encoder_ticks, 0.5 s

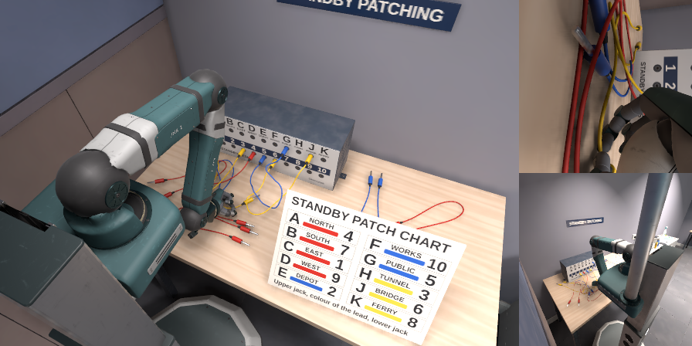R joints 3 89 123 -88 -55, 413 -38 3, 43 -51 -74, 79 61 4, 0, tips 18 34 106, 21 50 107, 6 44 67. Torso joints 792. Base. Camera -149 -433 963, 58 30 -76, 42 -91 -5
2083,3063,3451,1050,1427,0,18,34,106,21,50,107,6,44,67,792,0,0,2048

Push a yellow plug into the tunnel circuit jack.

2084,3039,3478,1046,1427,14,17,26,107,18,68,108,6,44,74,793,0,0,2048
